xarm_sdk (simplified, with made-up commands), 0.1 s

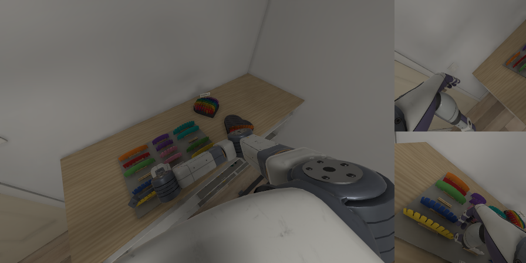R 374 17 85, -1 0 -100, 99 10 -1, 16, tips 15 35 125, 21 66 126, 4 65 125, -10 41 67, -21 38 63. L 358 513 489, 0 0 -100, -100 0 0, 96, tips 15 12 123, 21 -106 124, 4 -106 125, -13 -107 122, -28 -104 102. Base. Head -26 50. Camera 119 -34 687, 57 -28 -77, -44 -90 0
right.set_servo_cartesian([374.4, 17.3, 84.7, -179.5, 0.1, 95.8])
right.set_gripper_position(138)
right.move_thumb(14.5, 35.2, 124.7)
right.move_index(20.7, 66.0, 125.7)
right.move_middle(3.9, 65.4, 124.8)
right.move_ring(-10.1, 41.0, 67.1)
right.move_little(-20.9, 37.9, 62.5)
left.set_servo_cartesian([357.7, 513.1, 489.0, 179.9, 0.0, -90.0])
left.set_gripper_position(850)
left.move_thumb(15.0, 12.0, 123.1)
left.move_index(21.1, -105.7, 124.2)
left.move_middle(4.0, -106.2, 125.3)
left.move_ring(-12.6, -106.9, 121.5)
left.move_little(-28.2, -104.4, 102.2)
base.move(0.0, 0.0, 0.0)
head.move(-26.4, 50.3)

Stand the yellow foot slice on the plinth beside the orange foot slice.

right.set_servo_cartesian([364.4, 61.3, 84.7, -179.9, 0.1, 97.4])
right.set_gripper_position(140)
right.move_thumb(14.7, 35.1, 124.8)
right.move_middle(4.0, 65.0, 124.7)
right.move_ring(-10.7, 40.3, 66.7)
right.move_little(-21.3, 37.7, 62.8)
left.set_servo_cartesian([357.3, 512.9, 489.0, 180.0, 0.0, -90.0])
head.move(-26.3, 50.3)
